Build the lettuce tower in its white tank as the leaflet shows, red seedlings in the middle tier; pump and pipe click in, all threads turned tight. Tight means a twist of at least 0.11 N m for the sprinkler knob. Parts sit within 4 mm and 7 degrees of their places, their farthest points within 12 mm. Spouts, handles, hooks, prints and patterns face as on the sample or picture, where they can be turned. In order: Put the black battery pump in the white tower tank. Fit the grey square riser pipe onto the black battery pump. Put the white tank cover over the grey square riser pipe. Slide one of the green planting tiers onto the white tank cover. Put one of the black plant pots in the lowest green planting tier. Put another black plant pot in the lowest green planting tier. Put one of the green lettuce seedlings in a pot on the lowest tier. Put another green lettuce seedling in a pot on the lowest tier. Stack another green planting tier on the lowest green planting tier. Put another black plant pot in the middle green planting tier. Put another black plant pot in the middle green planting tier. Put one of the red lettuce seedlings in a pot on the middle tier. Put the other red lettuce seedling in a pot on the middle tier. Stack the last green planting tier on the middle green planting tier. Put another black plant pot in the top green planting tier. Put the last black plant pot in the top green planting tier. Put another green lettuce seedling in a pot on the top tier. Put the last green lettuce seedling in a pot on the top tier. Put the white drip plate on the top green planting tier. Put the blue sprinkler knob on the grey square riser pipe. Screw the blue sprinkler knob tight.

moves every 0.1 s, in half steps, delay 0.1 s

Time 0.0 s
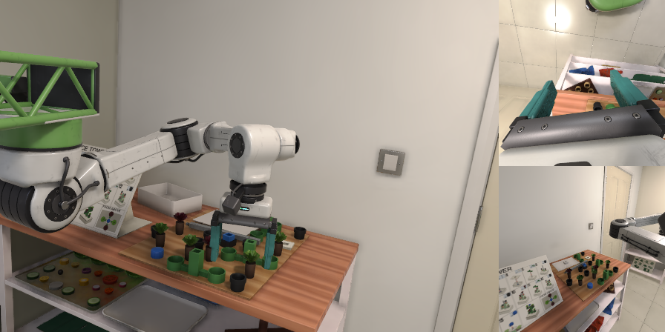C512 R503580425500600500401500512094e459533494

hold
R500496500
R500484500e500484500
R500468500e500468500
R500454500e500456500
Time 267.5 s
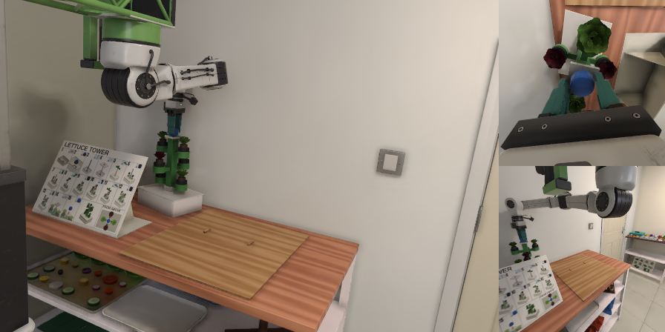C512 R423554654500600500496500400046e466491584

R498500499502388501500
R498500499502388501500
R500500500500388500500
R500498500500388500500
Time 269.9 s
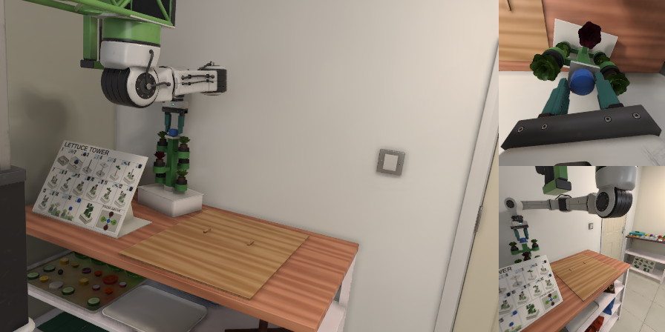C512 R423554654500600500403500523046e467496584

hold
R500498500
hold
hold
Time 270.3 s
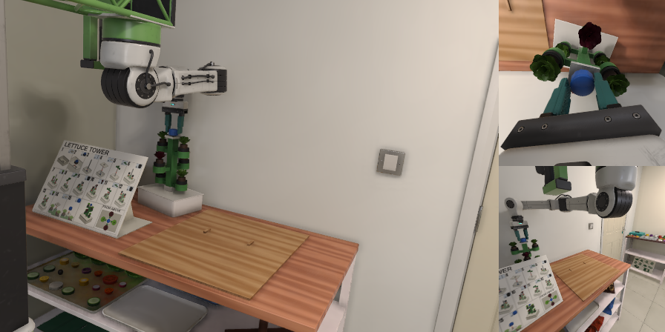C512 R423554654500600500403500523039e466496584

hold
R500498500502500501496
hold
hold
R500500500500546500500
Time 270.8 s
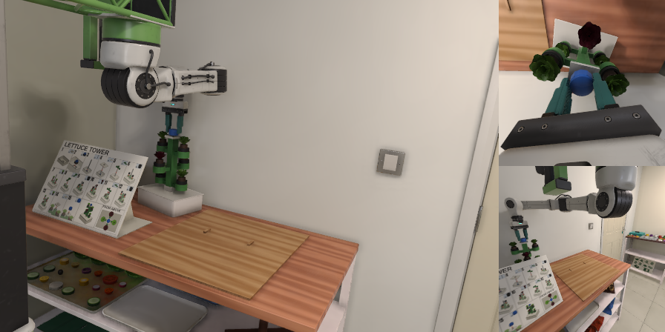C512 R423554654500600500403500523039e467496584

R500500500500592500500
R501500498500610500500
R501500498500610500500
R500500500500612500500
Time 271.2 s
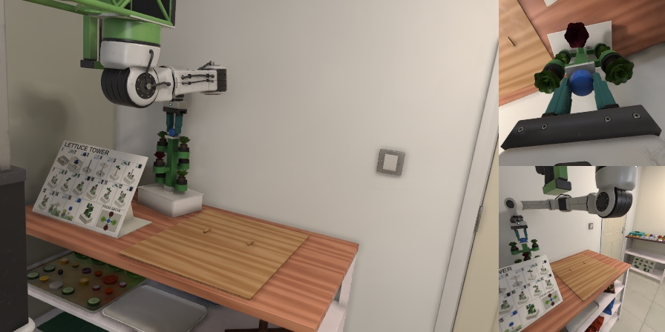C512 R423554654500600500435500576039e467495584

R500500500500612500500e499504502
R500500500500612500500
R503500500500612500500
R503500500500612500500
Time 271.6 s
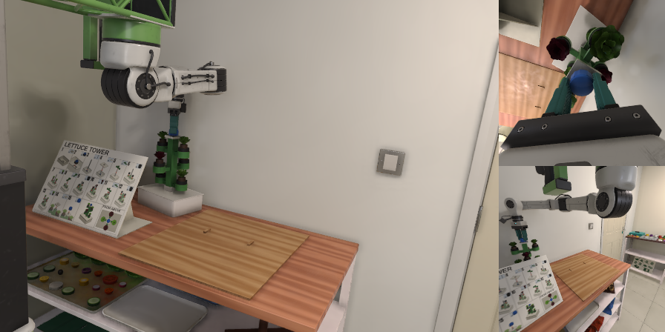C512 R423554654500600499511501599039e467495584

R501500498501612498500
R500500500501612498500
R500500500500612500500
R500500500500612500500
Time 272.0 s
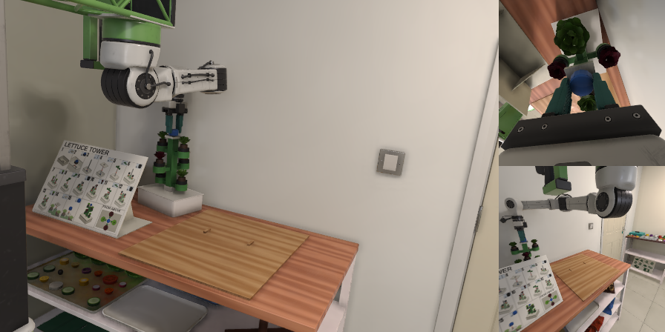C512 R423554654499600499580501560039e467494584

R500500500501612498500
R500500500501612498500
R501500498500612500500
R503500500498612499500
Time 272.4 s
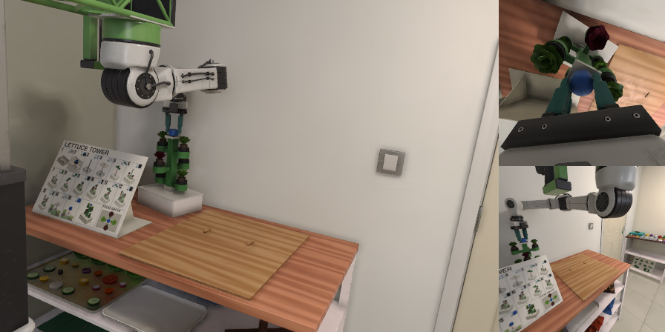C512 R423554654499600500598501482039e467493584

R500500500498612499500
R500498500498612499500
R501498498498612499500
R501498498498612499500
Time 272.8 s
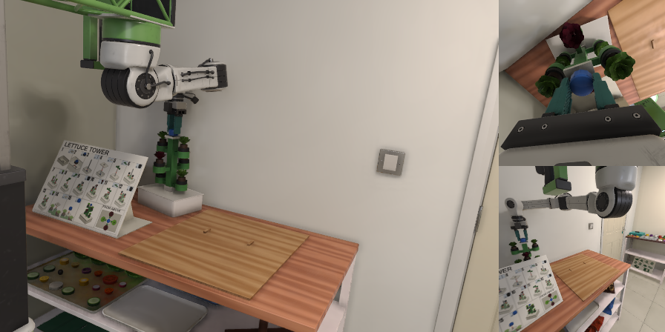C512 R423554654499600500553500415039e467492584

R501498498498612499500
R501498498498612499500
R500498500498612499500e497500500
R500498500498612499500
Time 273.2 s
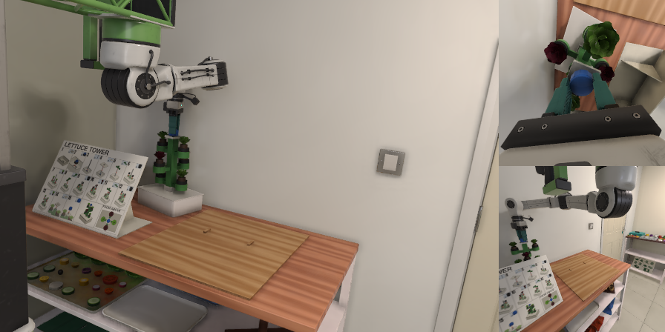C512 R423554654500600500474500403039e467491583

R501498498498606499510
R501498498500568500507
hold
hold
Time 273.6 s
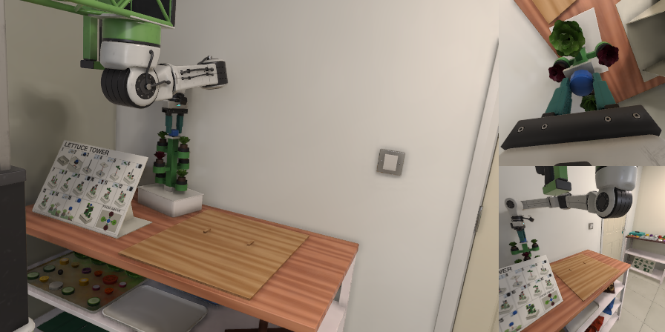C512 R423554654500600500424500435044e467490583

hold
hold
hold
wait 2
R500500500500454500500
